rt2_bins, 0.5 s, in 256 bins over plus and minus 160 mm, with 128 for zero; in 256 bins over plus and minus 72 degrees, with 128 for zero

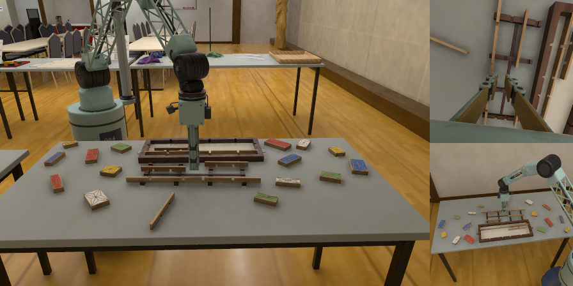R 872 -51 69, -1 1 -100, -70 71 1, 22. Base. Camera 1622 -699 585, -65 65 -41, 71 71 0

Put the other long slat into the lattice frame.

0 145 107 122 128 128 127 223 128 128 128
